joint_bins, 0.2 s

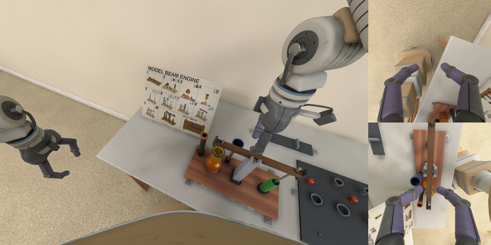R joints 136 26 -109 129 -66 34 39, 279 -187 1072, -3 -2 -100, -90 43 2, 27, tips 0 -22 146, 0 22 146. L joints 123 65 -125 136 -77 6 -27, 268 374 952, 0 0 -100, 100 -8 0, 47, tips 0 32 146, 0 -31 147. Torso joints 523. Base. Head 0 52. Camera 95 1 1386, 62 0 -79, 0 -100 0

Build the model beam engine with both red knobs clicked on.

128 128 128 129 128 128 129 54 128 128 128 128 128 128 128 128 128 129 128 128 128 94 128 128 128 128 128 128 128 125 129 122 128 128
